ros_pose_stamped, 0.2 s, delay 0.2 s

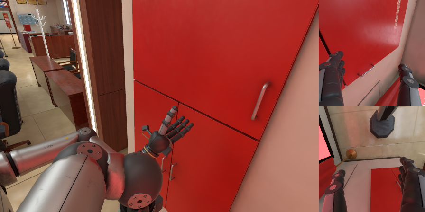R 336 -255 1425, 1 0 -100, 1 100 0, 126, tips 0 -75 145, 23 74 147, 0 74 147, -23 74 147. L 647 -87 1556, 70 -15 70, -71 -13 69, 126, tips 0 76 145, 23 -74 146, 0 -74 147, -23 -74 146. Camera 230 -396 1879, 62 62 -48, 73 -68 6
right_pose: {position: {x: 0.3359, y: -0.2551, z: 1.4247}, orientation: {x: 0.003, y: 1.000, z: 0.001, w: 0.005}}
right_gripper: {position: 0.1261}
right_thumb: {thumb_x: 0.0000, thumb_y: -0.0753, thumb_z: 0.1451}
right_index: {index_x: 0.0230, index_y: 0.0736, index_z: 0.1467}
right_middle: {middle_x: 0.0000, middle_y: 0.0736, middle_z: 0.1467}
right_ring: {ring_x: -0.0230, ring_y: 0.0736, ring_z: 0.1467}
left_pose: {position: {x: 0.6470, y: -0.0866, z: 1.5563}, orientation: {x: 0.331, y: 0.201, z: 0.674, w: 0.629}}
left_gripper: {position: 0.1261}
left_thumb: {thumb_x: 0.0000, thumb_y: 0.0758, thumb_z: 0.1450}
left_index: {index_x: 0.0230, index_y: -0.0743, index_z: 0.1464}
left_middle: {middle_x: 0.0000, middle_y: -0.0743, middle_z: 0.1465}
left_ring: {ring_x: -0.0230, ring_y: -0.0744, ring_z: 0.1464}

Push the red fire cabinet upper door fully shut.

finished: true
